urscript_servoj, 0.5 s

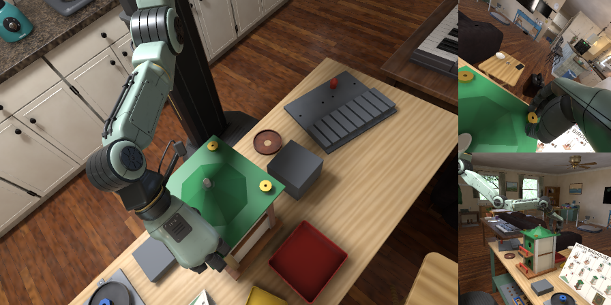R joints 55 46 53 27 -73 -48, 581 -545 341, 0 0 -100, 99 -17 0, 22, tips 19 33 149, 31 75 150, 8 75 150, -13 48 80. Torso joints 826. Base. Camera 770 -559 915, -43 31 -85, 78 60 -18
servoj([0.9656, 0.8025, 0.9223, 0.4713, -1.2746, -0.8298])
rq_move(205)
set_thumb([0.019, 0.033, 0.149])
set_index([0.031, 0.075, 0.150])
set_middle([0.008, 0.075, 0.150])
set_ring([-0.013, 0.048, 0.080])
set_torso([0.826])
set_base([0.000, 0.000, 0.0000])

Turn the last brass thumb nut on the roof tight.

servoj([0.8638, 0.6627, 1.1842, 0.0448, -1.2056, -0.0681])
rq_move(249)
set_thumb([0.021, 0.053, 0.144])
set_index([0.030, 0.067, 0.148])
set_middle([0.007, 0.067, 0.147])
set_ring([-0.013, 0.048, 0.073])
set_base([0.000, 0.000, -0.0002])
